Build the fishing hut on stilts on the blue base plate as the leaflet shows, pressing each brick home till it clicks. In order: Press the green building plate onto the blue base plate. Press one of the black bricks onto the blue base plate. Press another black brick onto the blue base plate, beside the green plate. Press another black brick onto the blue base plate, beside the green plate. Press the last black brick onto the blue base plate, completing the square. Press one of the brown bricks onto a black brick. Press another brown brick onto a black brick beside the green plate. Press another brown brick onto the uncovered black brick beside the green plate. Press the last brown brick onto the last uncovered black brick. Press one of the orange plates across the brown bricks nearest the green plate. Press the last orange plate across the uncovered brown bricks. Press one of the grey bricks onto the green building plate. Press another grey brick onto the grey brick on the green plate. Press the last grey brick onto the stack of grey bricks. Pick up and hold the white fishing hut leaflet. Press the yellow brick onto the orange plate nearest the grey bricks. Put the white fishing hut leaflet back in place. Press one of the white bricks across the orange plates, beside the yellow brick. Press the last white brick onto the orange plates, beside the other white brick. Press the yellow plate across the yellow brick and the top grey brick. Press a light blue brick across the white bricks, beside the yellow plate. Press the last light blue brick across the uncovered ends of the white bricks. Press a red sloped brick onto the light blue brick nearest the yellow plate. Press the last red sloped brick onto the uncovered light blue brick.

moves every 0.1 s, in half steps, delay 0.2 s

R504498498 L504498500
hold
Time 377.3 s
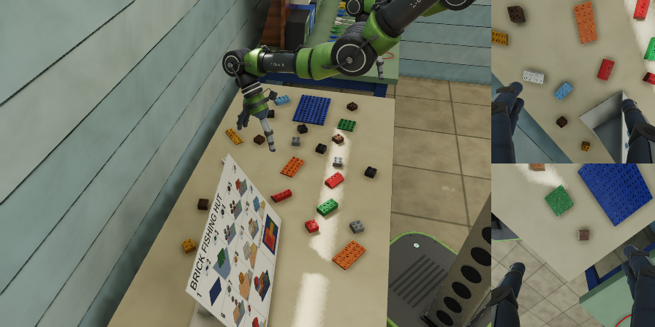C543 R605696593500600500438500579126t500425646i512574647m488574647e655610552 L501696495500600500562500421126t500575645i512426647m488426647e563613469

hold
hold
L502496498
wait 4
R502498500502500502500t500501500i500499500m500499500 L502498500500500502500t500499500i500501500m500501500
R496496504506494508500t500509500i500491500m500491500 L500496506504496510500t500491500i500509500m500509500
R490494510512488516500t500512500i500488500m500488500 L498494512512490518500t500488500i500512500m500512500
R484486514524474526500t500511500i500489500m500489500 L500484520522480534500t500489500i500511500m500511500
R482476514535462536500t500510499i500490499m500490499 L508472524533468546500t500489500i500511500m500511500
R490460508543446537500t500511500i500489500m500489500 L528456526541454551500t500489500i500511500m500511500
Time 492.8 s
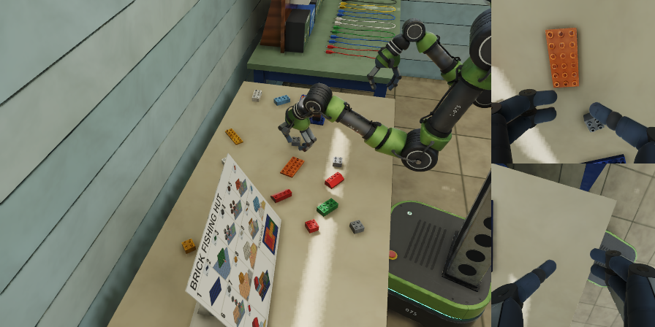C543 R625716594500600500600500507045t500469645i512531646m488531646e709705563 L534732518500600501420500560038t500528629i512473631m488473630e626703479

L496528482
L500518496
hold
hold
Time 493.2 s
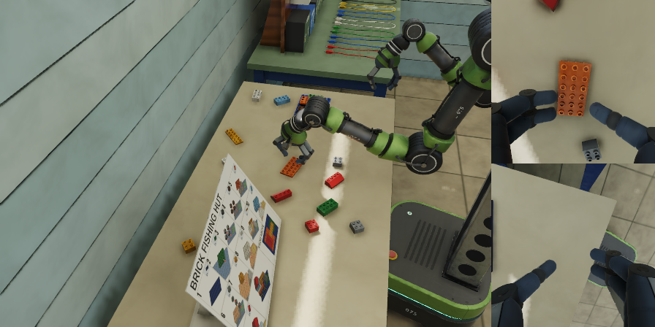C543 R625716594500600500600500507045t500469645i512531646m488531646e709705563 L532737511500600500415500553038t500528629i512473631m488473630e627704478

L502500500500500500500
hold
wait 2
L502512500
L504524500
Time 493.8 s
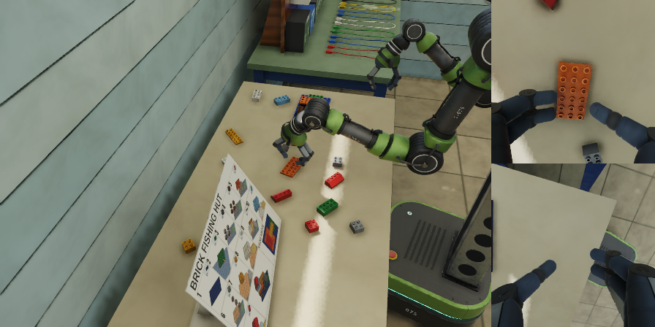C543 R625716594500600500600500507045t500469645i512531646m488531646e709705563 L532738511500600500415500553038t500528629i512473631m488473630e627704478

L504532500
L504530500
L502522500
L502514500
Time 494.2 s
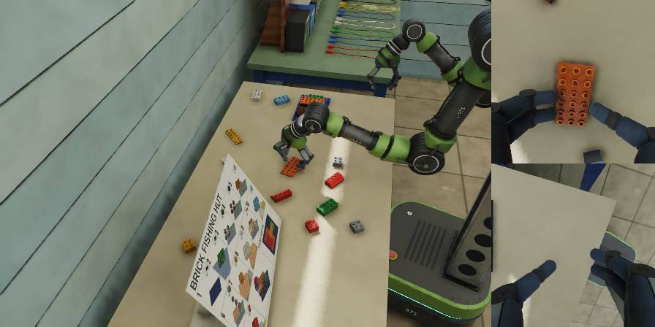C543 R625716594500600500600500507045t500469645i512531646m488531646e709705563 L532743511500600500415500553038t500528629i512473631m488473630e628704478

L500506500
hold
hold
hold
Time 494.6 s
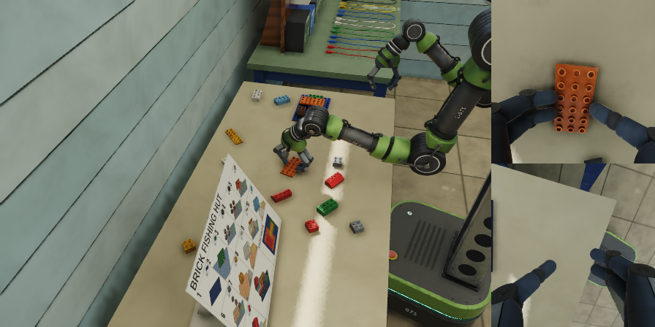C543 R625716594500600500600500507045t500469645i512531646m488531646e709705563 L532745511500600500415500553038t500528629i512473631m488473630e629704477

L502502500t500495500i500505500m500505500
L502504500
Lt500495500i500505500m500505500
Lt500499500i500501500m500501500
Lt500496498i500502499m500502499
hold
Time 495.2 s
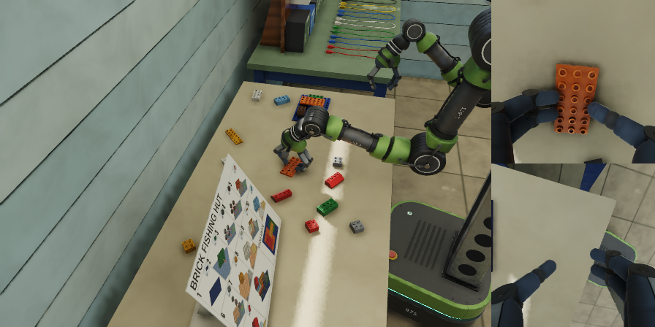C543 R625716594500600500600500507045t500469645i512531646m488531646e709705563 L532745511500600500415500553033t500526630i512476631m488476631e629704477

L502496500
L502488500t500495498i500503499m500503499
L502474500t500494497i500504499m500504499
L504460504500502500500
L510448532500512500500
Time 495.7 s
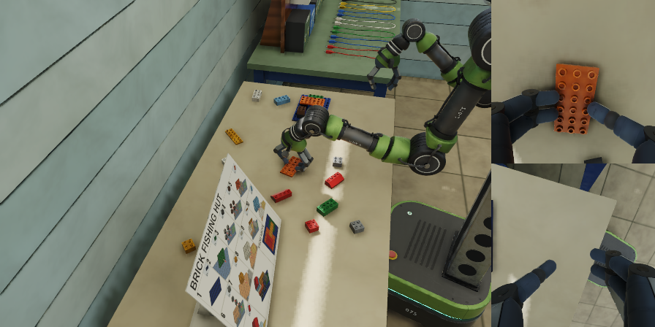C543 R625716594500600500600500507045t500469645i512531646m488531646e709705563 L532744511500600500415500553033t500525630i512476631m488476630e629704478

L521444568500526500500t500493497i500506498m500505498
L533452602500544500500
L540464623498560500500
L544474633498570500500
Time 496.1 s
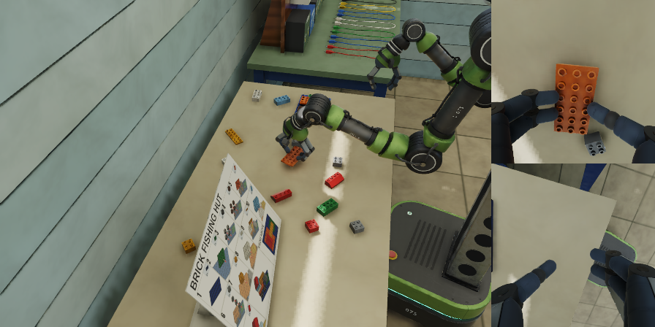C543 R625716594500600500600500507045t500469645i512531646m488531646e709705563 L535735521500600500423500564033t500525629i512475631m488475631e626703480

L544478637500576500500
L544480637500580498500
L544480637500582498500
L544480637500582498500
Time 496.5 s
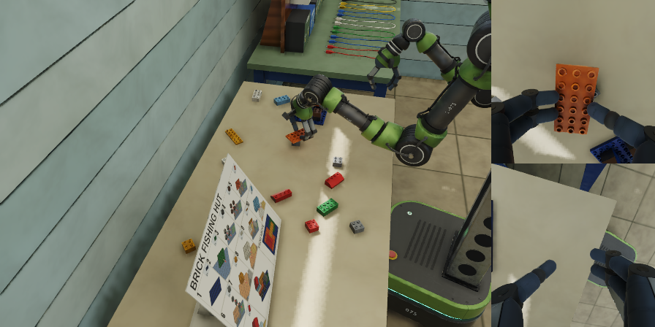C543 R625716594500600500600500507045t500469645i512531646m488531646e709705563 L543731545499600498459501591033t500525629i512475631m488475631e620701487

L544482637500578498500
L542484629500572498500
L540490619500562498500
L533500598502546498500
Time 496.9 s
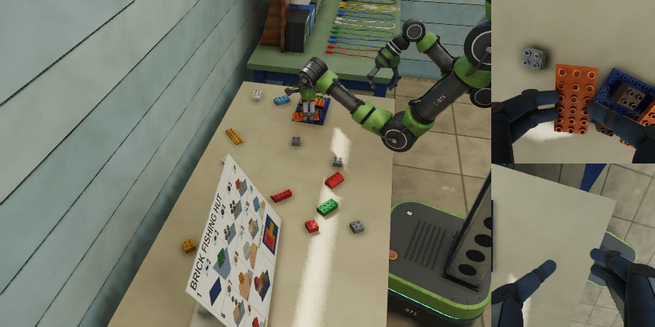C543 R625716594500600500600500507045t500469645i512531646m488531646e709705563 L550728570499600497506503600033t500525629i512475631m488475631e613695500

L525512574502532498500
L515522542
L506524518
L502516504502502500500
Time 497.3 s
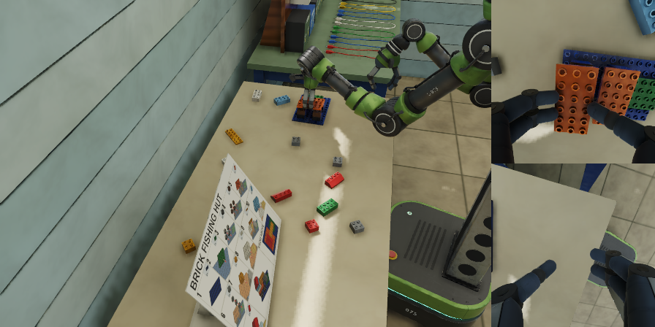C543 R625716594500600500600500507045t500469645i512531646m488531646e710705563 L555729585499600497529503596033t500525629i512475631m488475631e609691509

hold
hold
hold
L502504500500498502500
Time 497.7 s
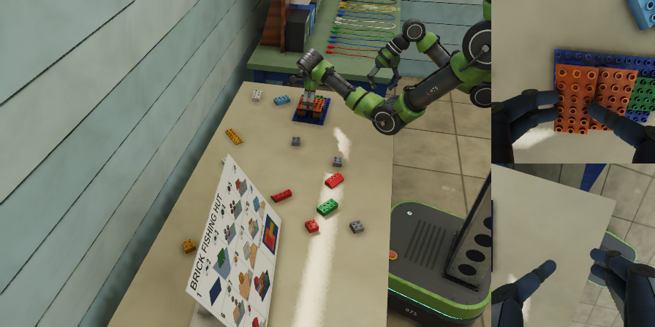C543 R625716594500600500600500507045t500469645i512531646m488531646e710705563 L555732585499600498530502595033t500525629i512475631m488475631e609691509

L504508502498498502500
L506508502
L506506502
hold
L500502502
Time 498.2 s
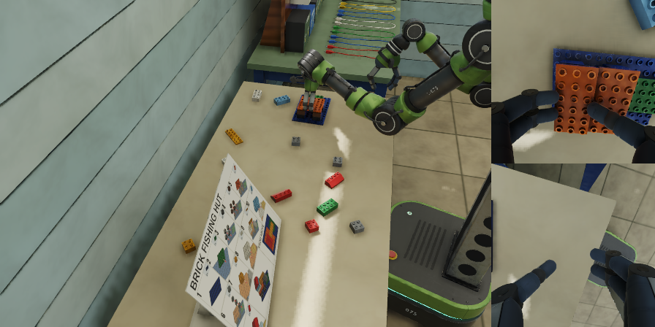C543 R625716594500600500600500507045t500469645i512531646m488531646e710705563 L555733586499600497529503596033t500525629i512475631m488475631e610691509

L498502500
L496502498
hold
L498502494
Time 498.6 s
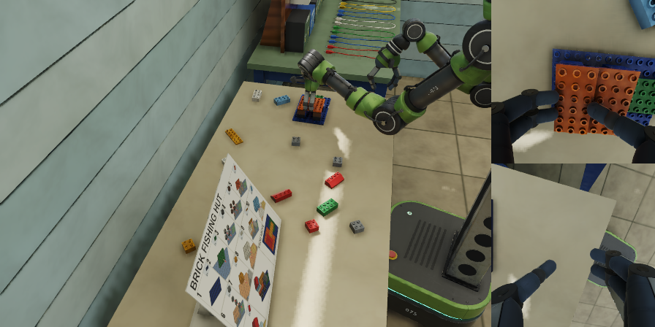C543 R625716594500600500600500507045t500469645i512531646m488531646e709705563 L555733586499600497529503596033t500525629i512475631m488475630e610691509

L502502492
L504502494
hold
L504504500
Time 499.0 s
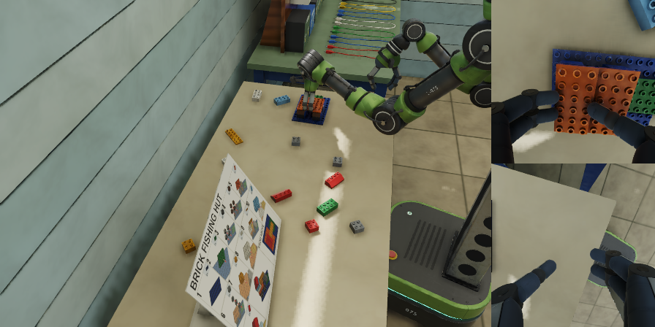C543 R625716594500600500600500507045t500469645i512531646m488531646e709705563 L555733586498600497529503596033t500525629i512476631m488475630e610691509

L502508500504500500500
L502512500506500498500
L502514498506500498500
L502516498
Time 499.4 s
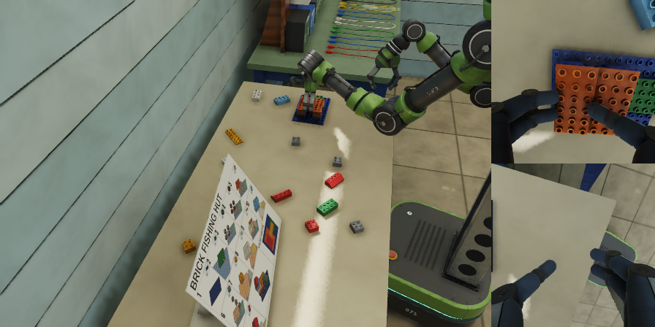C543 R625716594500600500600500507045t500469645i512531646m488531646e709705563 L555733586499600499529501596033t500525629i512475630m488475630e610691508

hold
hold
L502506498496500500500t500495498i500504499m500504500
L502498500494500500500t500498499i500502500m500501500
L502488500494500502500t500501500i500499500m500499500
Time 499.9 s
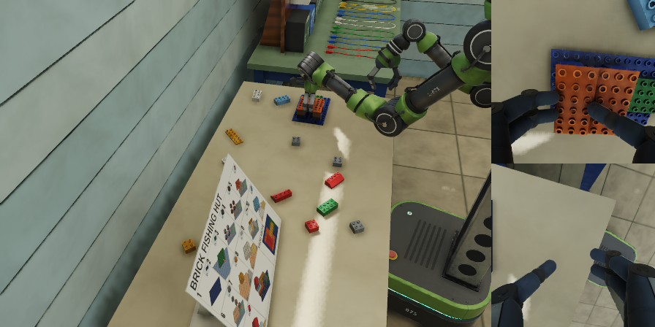C543 R625716594500600500600500507045t500469645i512531646m488531646e709705563 L555734586499600500529500596033t500525629i512475630m488475629e610691508

L502480498t500502500i500498500m500498500
L500476492
L500482486m500499500
L498490486t500501500
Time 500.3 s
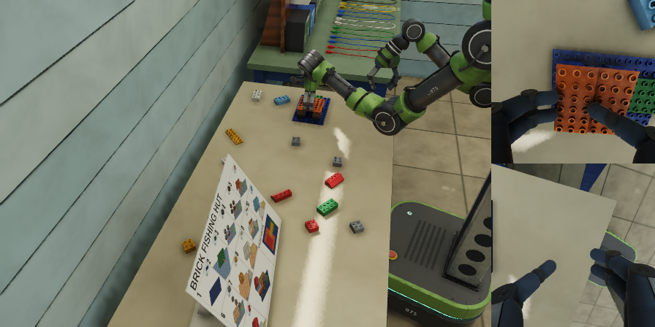C543 R625716594500600500600500507045t500469645i512531646m488531646e709705563 L555732586498600497529503596035t500527629i512474630m488474629e610691509

Lm500500501
hold
Lm500499501
hold
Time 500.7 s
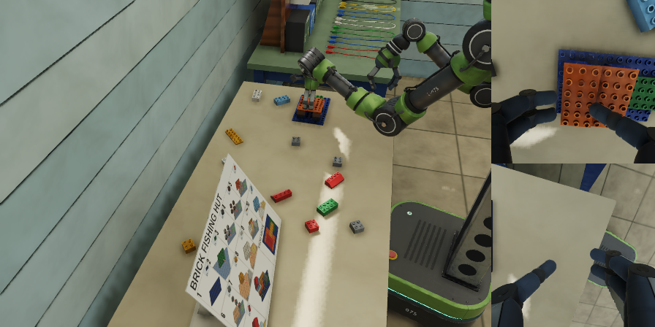C543 R625716594500600500600500507045t500469645i512531646m488531646e709705563 L554730584498600497529503596037t500528629i512474630m488474630e610691508

Lt500496500i500504500m500504500
Lm500505500
L502500498t500496500i500504500
L502502498t500496500i500504500m500505500
Lt500496500i500504500m500505500
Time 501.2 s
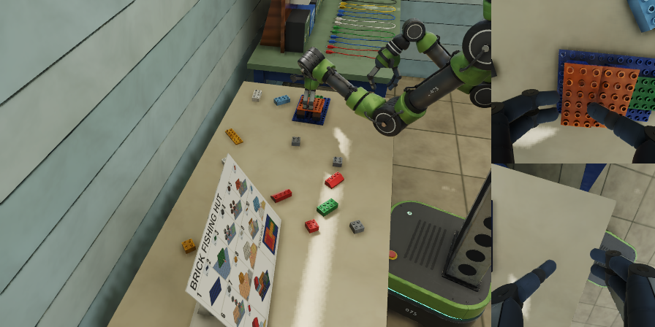C543 R625716594500600500600500507045t500469645i512531646m488531646e709705563 L554730584498600497529503596030t500524629i512477630m488477630e610691508

L500502500t500496500i500504500m500505500
L500504500t500496500i500504500m500505500
L500510500t500496500i500504500m500505500
L502514498t500496500i500504500m500505500
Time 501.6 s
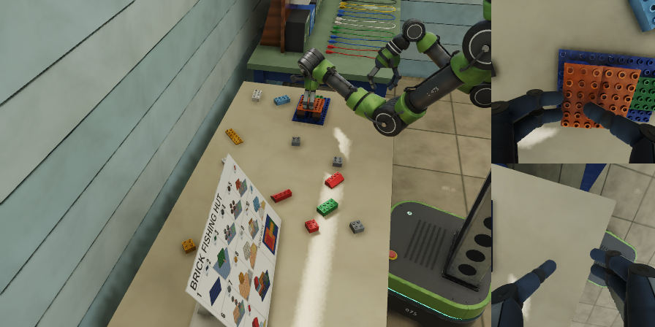C543 R625716594500600500600500507045t500469645i512531646m488531646e709705563 L554731584498600497529503596020t500519629i512482630m488483630e610691508

L502518498t500496500i500504500m500505500
L502522498t500496500i500504500m500505500
L502526498t500496501i500504501m500504501
L502532498t500501500i500504501
